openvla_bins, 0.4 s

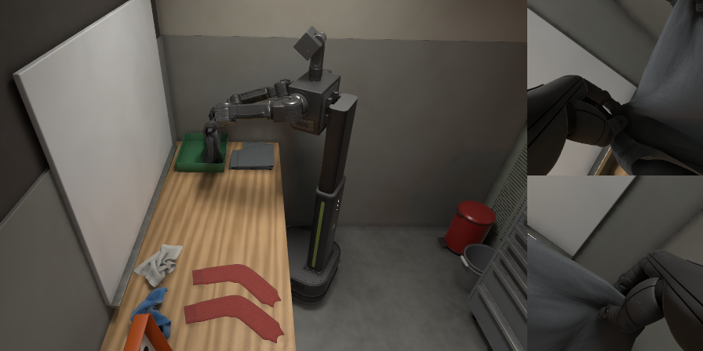R -319 -341 2207, -36 76 54, -93 -34 -14, 4, tips 13 27 104, 19 43 106, 3 44 107, -11 37 102, -23 40 92. L -324 -237 2063, -36 75 55, 84 52 -16, 0, tips 19 -44 100, 20 -54 107, 5 -41 103, -11 -40 103, -23 -43 92. Base. Camera 1254, 2 -81 -59

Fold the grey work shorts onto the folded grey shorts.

128 128 128 128 128 128 1 128 128 128 128 128 128 128 128 128 128 128 128 128 128 128 128 128 128 128 128 128 0 128 128 128 128 128 128 128 128 128 128 128 128 128 128 128 128 128 128
